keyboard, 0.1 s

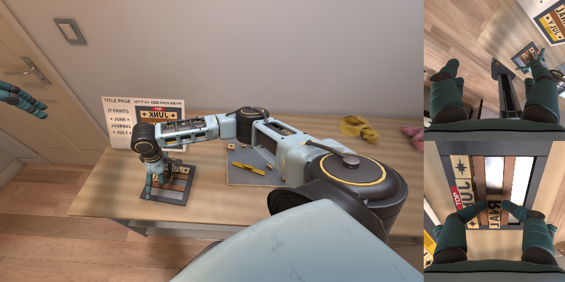R -186 543 279, 0 100 0, -15 0 -99, 21, tips 19 -18 131, 19 19 131, -19 94 114, -19 -94 114. L -437 219 235, 0 100 0, 81 0 59, 112, tips 19 66 131, 19 -66 131, -19 -66 131, -19 66 131. Base. Head -36 50. Camera 600, 0 77 64, 100 0 0

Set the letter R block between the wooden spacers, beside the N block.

R> f5 x15
